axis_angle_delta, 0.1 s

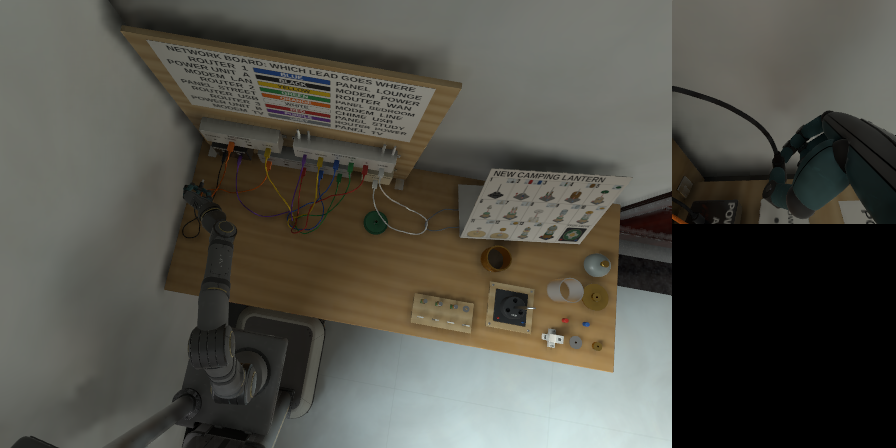R 581 234 209, 73 16 -67, 13 92 37, 2, tips 15 27 91, 16 47 92, 5 38 53. Base. Camera 322 -216 1356, 19 2 -98, 18 -98 1

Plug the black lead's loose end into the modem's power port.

position: 6.9 -0.2 -0.8; rotation: 0.27 0.00 0.96 8.3; gripper: 0.0; thumb: 0.1 1.0 -0.5; index: 0.1 -0.9 -0.6
base: 0.0 0.0 0.0
